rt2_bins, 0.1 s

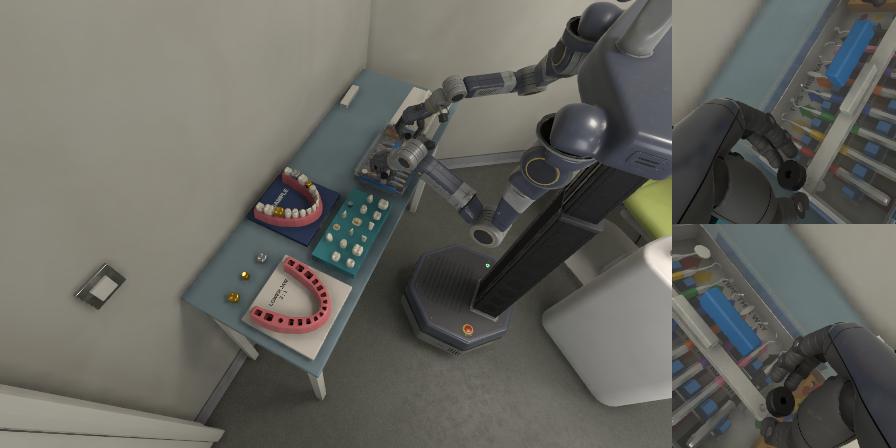R 464 -152 76, 0 0 -100, 95 32 0, 31, tips 14 24 124, 24 70 125, 6 70 125, -10 41 60, -22 40 54. L 470 70 76, -1 0 -100, -85 52 1, 31, tips 16 -24 125, 24 -70 126, 6 -69 125, -10 -41 60, -22 -41 54. Base. Camera 254 869 1025, 24 -48 -84, -89 -45 0

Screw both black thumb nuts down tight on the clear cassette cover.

0 128 128 128 128 128 161 172 128 128 128 128 128 128 128 128 128 128 128 128 127 128 130 128 127 128 129 127 160 172 128 128 128 128 128 128 128 128 128 128 128 128 128 128 129 128 128 128
